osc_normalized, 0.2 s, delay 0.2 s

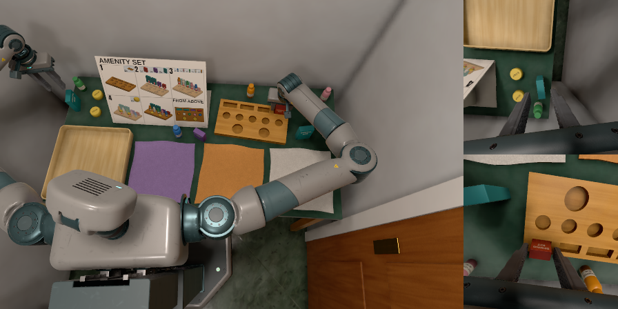R 574 -507 57, 21 -5 -98, 19 98 -1, 55. L 634 400 178, 0 0 -100, -11 99 0, 44. Base. Camera -30 -275 1161, 34 -1 -94, -3 -100 0

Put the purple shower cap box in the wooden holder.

[-0.005, 0.016, 0.148, 0.009, 0.003, -0.013, 0.14, 0.000, 0.000, 0.000, 0.000, 0.000, 0.000, 0.31, 0.000, 0.000, 0.000]
